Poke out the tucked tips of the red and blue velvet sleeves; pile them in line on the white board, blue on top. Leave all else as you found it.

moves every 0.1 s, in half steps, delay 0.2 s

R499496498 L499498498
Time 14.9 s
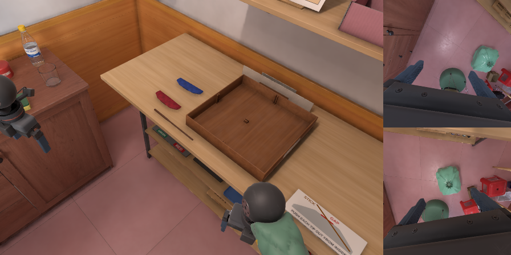C550 R542683308500600500591500458110e565644185 L380669374500600500591500458110e260630339

hold
B502501500
L497496499 B505501500
B508502500
B510503500
B512503500
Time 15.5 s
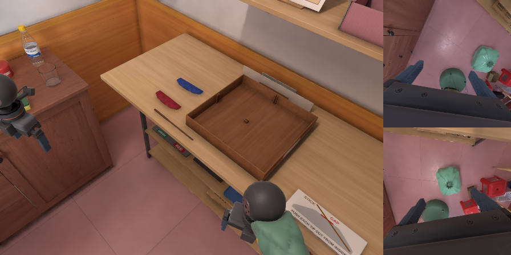C550 R542683310500600500591500458110e565644186 L381669376500600500591500458110e260630340

B515504500
B517505500
B519505500
B521505500
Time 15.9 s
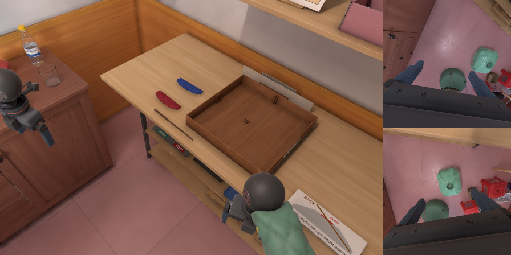C550 R543683316500600500591500458110e566644193 L382669382500600500591500458110e261630347

B523506500
B525507499
B528508500
B529508500
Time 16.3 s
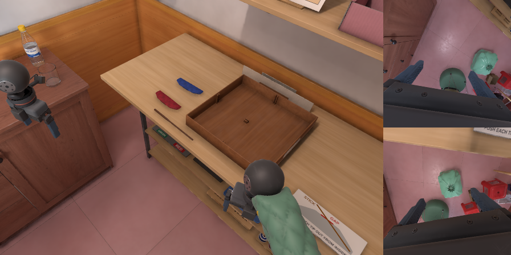C550 R545683326500600500591500458110e568644202 L384669392500600500591500458110e263630357

B531508500
B531508500
B533509500
B534509500
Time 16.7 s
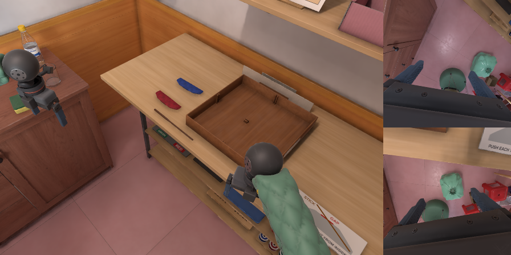C550 R547684339500600500591500458110e570644215 L386669405500600500591500458110e265630369

B535510499
B536510500
B536510500
B537510500
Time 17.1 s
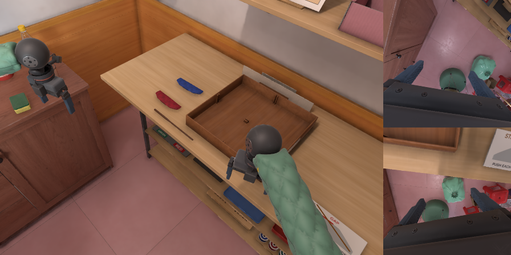C550 R550683353500600500591500458110e572644229 L388669419500600500591500458110e268630384

B538510499
B538510500
B537510500
L498496497 B538510500
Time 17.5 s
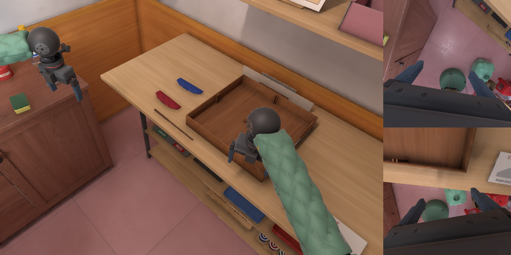C550 R552683369500600500591500458110e575644245 L391669435500600500591500458110e271630400

B537510500
B538510500
B536510499
B535510500
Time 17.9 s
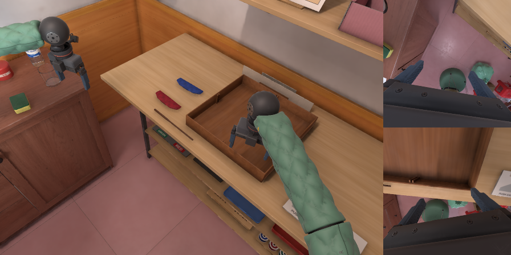C550 R555683384500600500591500458110e578644261 L394669451500600500591500458110e273630416

B534509500
B534509500
B532509500
B530508500
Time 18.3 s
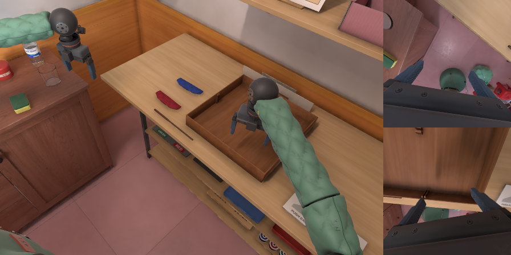C550 R558683399500600500591500458110e580644275 L397669465500600500591500458110e276630430

B529508499
B527507500
B525507500
B523506500
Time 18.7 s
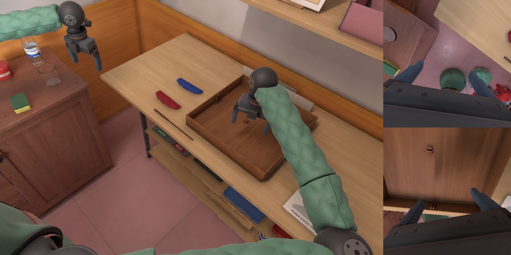C550 R560683411500600500591500458110e582644287 L399669478500600500591500458110e278630443

B521506499
B519505500
B517505500
B515504500
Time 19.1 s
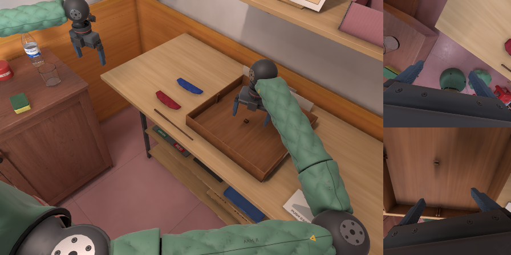C550 R562683420500600500591500458110e584644296 L401669487500600500591500458110e280630452

B513503500
B510502500
B507502500
B505502500
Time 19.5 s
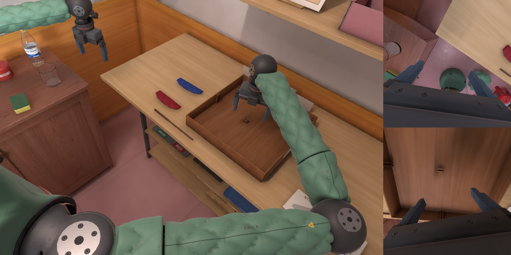C550 R562683426500600500591500458110e585644302 L402669492500600500591500458110e281630457

hold
hold
hold
hold
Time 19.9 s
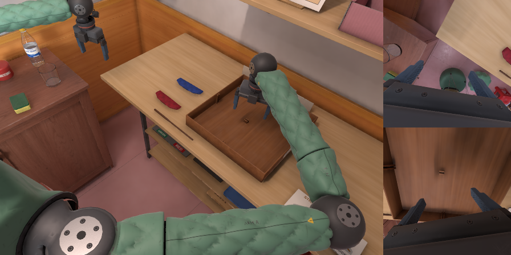C550 R563683427500600500591500458110e585644303 L402669494500600500591500458110e281630459

hold
hold
hold
hold
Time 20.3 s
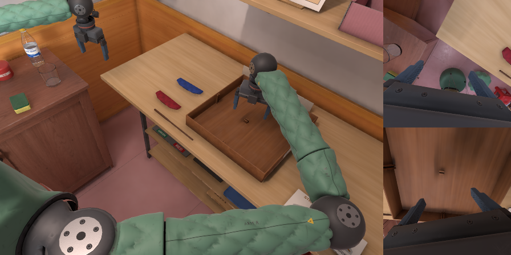C550 R563683427500600500591500458110e585644303 L402669494500600500591500458110e281630459

L510522490500510500460
L524546481500522500460
L548564467500538500460
L569564455500554500460
L588544444500572500471e579520533
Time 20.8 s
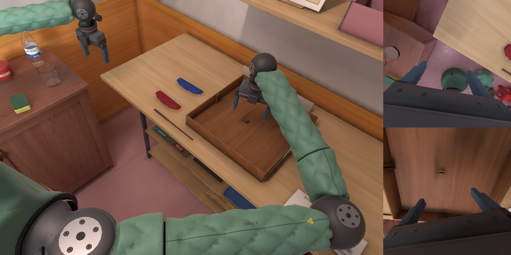C550 R563683427500600500591500458110e585644303 L405675491500600500586500449074e285634461

L602520433500584500500e597508535
Re497504514 L607512429502586499500e603506534
L608522428499588498500e609514532
L608518431499588498500
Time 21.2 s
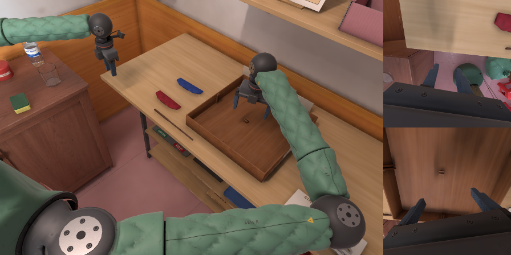C550 R563684427500600500591500458110e585645303 L424684480499600500549501413040e301636467

L602522433499586498500
L603524434499586498500
L602534433500584500500e617522514
L593554438502576499500e608528509
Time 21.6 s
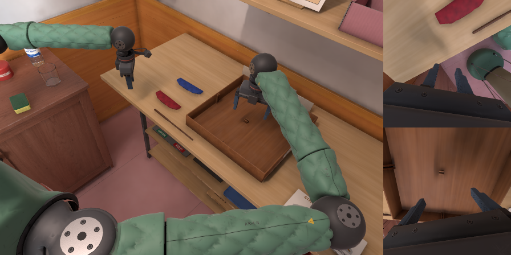C550 R563684427500600500591500458110e585644303 L447688466500600500488500401040e323639472

L580566447501566497500e596540502
L559566459499554498500e575544500
L545546469499540498500
L520528484500520500500
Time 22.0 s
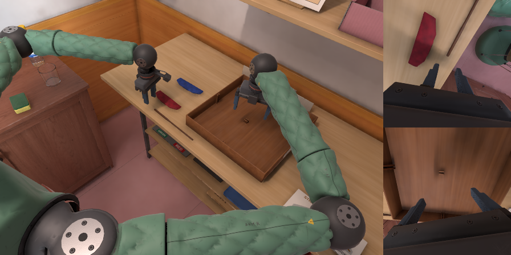C550 R563684427500600500591500458110e585645303 L464699455499600500444500417040e339643473

L505504494502506499500
hold
hold
hold
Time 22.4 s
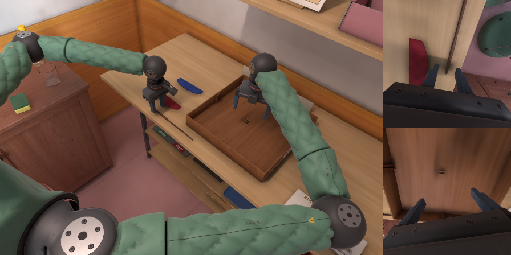C550 R563683427500600500591500458110e585644303 L470706451500600500429500429040e346647473

hold
L497496499
hold
L496494501
hold
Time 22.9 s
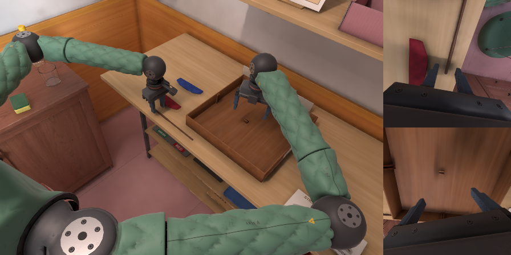C550 R563684427500600500591500458110e585644303 L470705451500600500430500429040e345647473

hold
hold
L498500497
L498504497
L496508498
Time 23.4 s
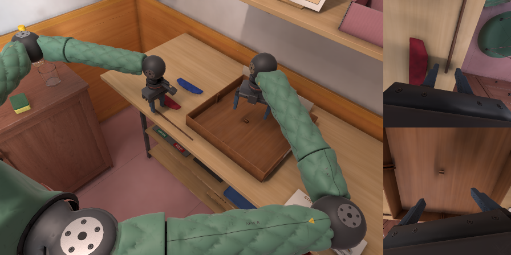C550 R563683427500600500591500458110e585644303 L470705451500600500430500429040e345646473

L497508499
L497508499
L497508499
L496508498
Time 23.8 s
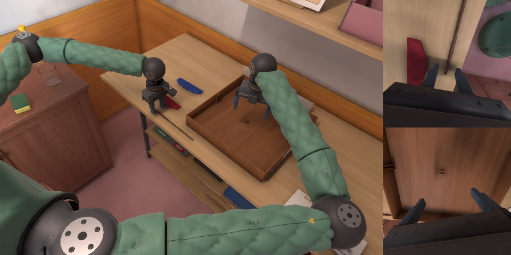C550 R563683427500600500591500458110e585644303 L470708451500600500430500429040e345648473

L496506498
L496506498
L497508499
L499508498
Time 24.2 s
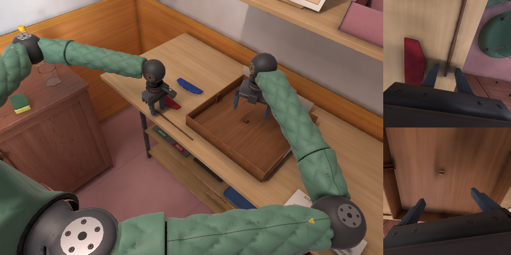C550 R563683427500600500591500458110e585644303 L469710451500600500430500429040e345649473

L499506498
L496506498
L497498499
hold
hold
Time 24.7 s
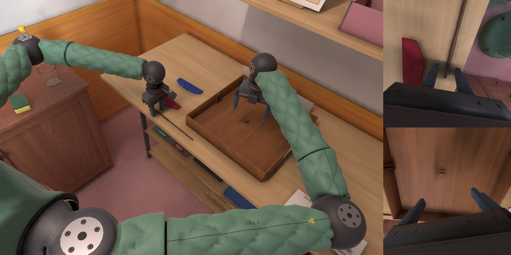C550 R563683427500600500591500458110e585644303 L469711451500600500430500429039e345650473

hold
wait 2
L497498499500498500460
hold
L497498499500500500500
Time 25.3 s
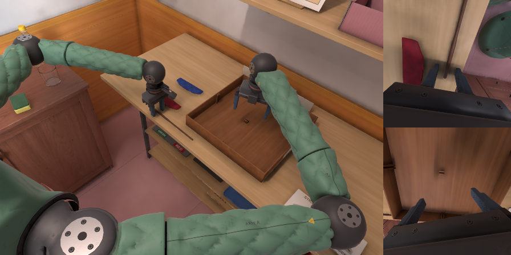C550 R563683427500600500591500458110e585644303 L469711451500600500430500429040e345650473

hold
hold
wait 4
L499482498
R496496501500500500460 L497466499
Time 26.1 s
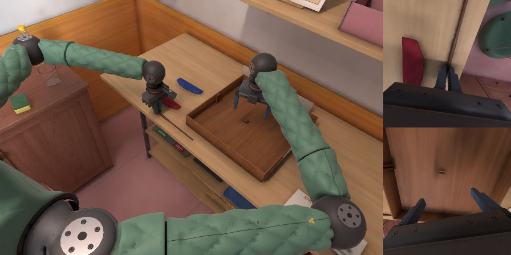C550 R563683427500600500591500458110e585644303 L469711451500600500430500429007e345650473

R488498511498502501460 L497440502
R478502525494504502460 L490426510500498500500
R457510551489506505471 L478420527501494502500
R440514575484508509500 L465424551501490502500e473462504
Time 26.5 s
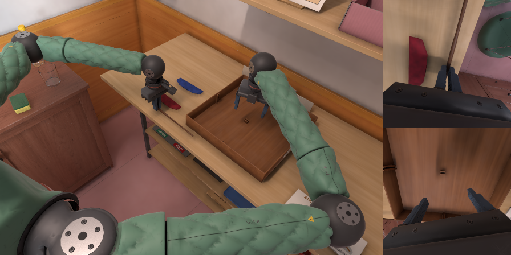C550 R561684429499600498590500456074e584644307 L469701452500600500430500428007e344645473

R429516588481508511500 L451438570502488503500
R427514591480510509500 L443452583505486504500
R427508589480510509500e450502636 L440478582503486505500
R429500588481510511500e446480629 L443498580503486505500
